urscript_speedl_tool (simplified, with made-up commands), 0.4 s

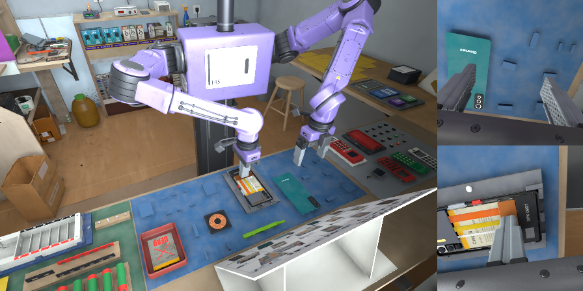R 87 583 578, 0 100 0, -40 0 91, 0. L 302 528 598, 0 100 0, 92 0 40, 88. Base. Camera 618, 0 62 78, 100 0 0

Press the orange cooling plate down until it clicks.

right: speedl(in_tool([0.000, -0.001, 0.018, 0.00, 0.00, 0.00]), a=5)
right: rq_move(255)
left: speedl(in_tool([0.000, 0.000, 0.000, 0.00, 0.00, 0.00]), a=5)
left: rq_move(16)
set_base([0.000, 0.000, 0.000])
